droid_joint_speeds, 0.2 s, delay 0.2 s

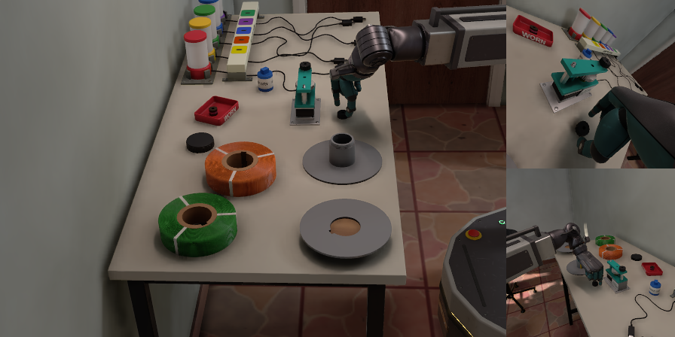R joints -16 97 43 -37 -92 81, 606 44 31, 1 0 -100, 37 -93 0, 23, tips 14 18 121, 15 76 123, 6 36 87, -9 31 78, -18 32 70. Torso joints 489. Base. Camera 756 1606 954, 4 -82 -57, -100 0 -6

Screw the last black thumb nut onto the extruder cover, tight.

[0.01, -0.02, -0.002, 0.00, 0.02, 0.01, 0.88, 0.002, 0.030, 0.003, 0.000, -0.040, -0.006, 0.000, 0.000, 0.000, 0.000, 0.000, 0.000, 0.000, 0.000, 0.000, 0.000, 0.000, 0.000, 0.00]
